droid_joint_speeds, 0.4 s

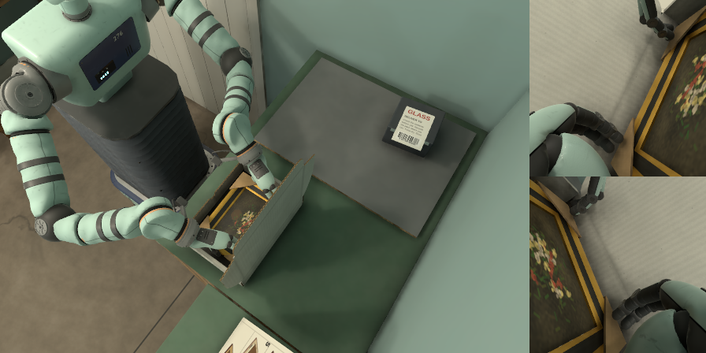R joints 53 47 -23 93 58 -68 28, 678 -228 37, 37 -4 -93, 85 43 31, 58, tips 14 4 105, 18 74 105, 4 74 105. L joints 73 12 -38 75 33 -81 54, 678 -48 41, 37 6 -93, -86 39 -32, 58, tips 13 -4 104, 18 -74 105, 3 -74 105. Torso joints 177. Base. Camera 912 -338 925, -29 33 -90, 81 58 -5

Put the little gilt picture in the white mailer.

[-0.03, 0.00, 0.00, -0.02, -0.02, 0.05, -0.04, 0.49, 0.000, 0.000, 0.000, 0.000, 0.000, 0.000, 0.000, 0.000, 0.000, -0.03, 0.01, -0.02, -0.01, -0.04, 0.02, 0.01, 0.47, 0.000, 0.000, 0.000, 0.000, 0.000, 0.000, 0.000, 0.000, 0.000, 0.000, 0.000, 0.000, 0.000]
